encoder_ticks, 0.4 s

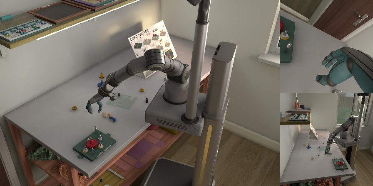R joints -80 49 -60 121 116 34 -94, 453 221 89, 2 0 -100, 85 53 2, 29, tips 13 19 105, 20 60 105, 5 61 106. Torso joints 568. Base. Camera -271 1338 1110, 31 -76 -57, -92 -38 0
1139,2602,1369,3424,3368,2439,984,29,13,19,105,20,60,105,5,61,106,568,0,0,2048

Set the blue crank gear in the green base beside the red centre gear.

1297,2641,1347,3412,3363,2495,983,29,13,18,105,20,60,105,5,60,106,567,0,0,2048
